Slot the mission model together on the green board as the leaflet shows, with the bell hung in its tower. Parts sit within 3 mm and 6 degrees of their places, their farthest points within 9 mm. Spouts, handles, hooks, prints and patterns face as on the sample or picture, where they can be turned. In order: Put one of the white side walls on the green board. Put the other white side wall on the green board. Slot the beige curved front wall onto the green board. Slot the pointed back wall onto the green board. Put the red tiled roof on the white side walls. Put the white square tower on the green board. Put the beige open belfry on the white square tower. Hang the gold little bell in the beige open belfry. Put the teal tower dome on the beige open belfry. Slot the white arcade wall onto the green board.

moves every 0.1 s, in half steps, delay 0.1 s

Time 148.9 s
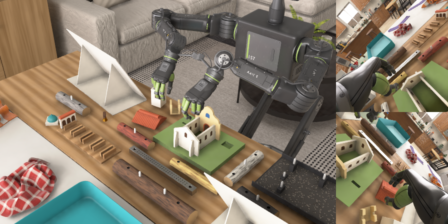C535 R496725599500600501446501416039t515520624i523574625m506574625r490541566l479539559e501681700 L528703540496600497585505553028t515475624i524432625m507431625r490460564l478460558e626681538

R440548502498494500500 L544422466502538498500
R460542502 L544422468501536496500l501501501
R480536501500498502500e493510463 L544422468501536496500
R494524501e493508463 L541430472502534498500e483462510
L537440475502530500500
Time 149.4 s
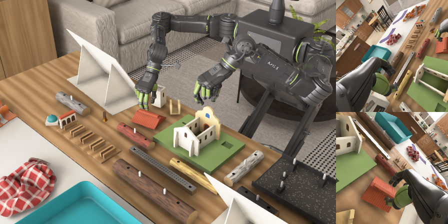C535 R483737599500600500449500414040t515519624i524574625m506574625r490541566l479539559e501684702 L539682530499600500598501521028t515475624i524432625m507431625r490460566l479461560e632672537

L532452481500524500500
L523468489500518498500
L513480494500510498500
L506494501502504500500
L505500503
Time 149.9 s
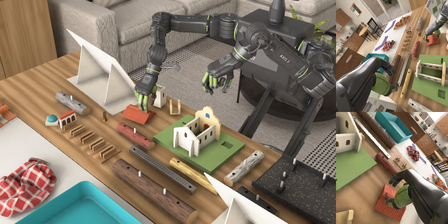C535 R483737599500600500449500414040t515519624i524574625m506574625r490541566l479539559e501684702 L544672525500600500600500504028t515475624i524432625m507431625r490460566l479461560e632667537

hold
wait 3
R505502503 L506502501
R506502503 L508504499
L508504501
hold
